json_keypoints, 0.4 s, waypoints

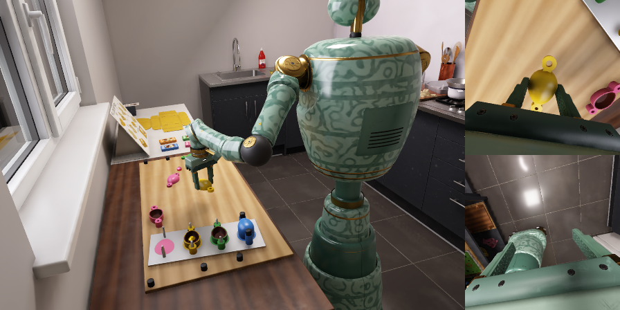R 434 -279 104, 0 0 -100, 0 -100 0, 110. L 108 553 100, 0 -1 -100, -38 92 -1, 51. Base. Camera -986 705 695, 89 -22 -40, -27 -96 -6
{"right": {"points": [434.2, -279.0, 223.9, 434.2, -213.9, 104.0, 434.1, -343.9, 103.8]}, "left": {"points": [107.3, 554.1, 219.6, 94.0, 585.8, 99.2, 121.3, 519.8, 100.0]}, "base": [0.0, 0.0, 0.000]}

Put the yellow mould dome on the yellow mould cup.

{"right": {"points": [434.4, -279.0, 223.9, 434.5, -214.0, 103.9, 434.4, -344.0, 103.8]}, "left": {"points": [-44.7, 611.7, 219.8, -48.4, 645.5, 99.8, -42.6, 577.8, 99.8]}, "base": [0.1, 0.0, 0.000]}
